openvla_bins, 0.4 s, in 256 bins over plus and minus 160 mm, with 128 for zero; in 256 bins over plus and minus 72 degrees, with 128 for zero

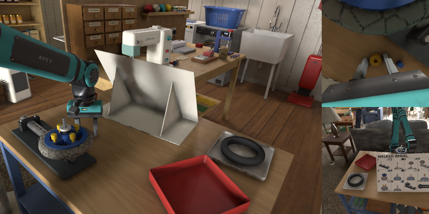R -264 92 823, -7 89 44, -99 0 -16, 45. Camera 488, 7 -89 -45

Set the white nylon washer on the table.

130 85 94 128 128 128 104
